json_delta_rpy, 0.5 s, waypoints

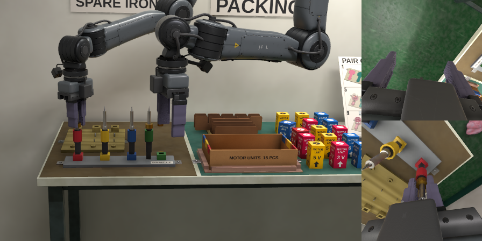R 545 -108 123, 0 -1 -100, 77 64 -1, 20. L 383 253 205, 0 0 -100, 0 -100 0, 94. Base. Camera 736 1310 528, -32 -91 -27, -94 33 3

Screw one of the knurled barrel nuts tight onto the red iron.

{"right": {"position": {"x": -0.8, "y": 0.2, "z": -2.1}, "rotation": {"roll": -0.1, "pitch": -0.3, "yaw": -60.9}, "grip": 0.15}, "left": {"position": {"x": -0.2, "y": 0.4, "z": 0.1}}}
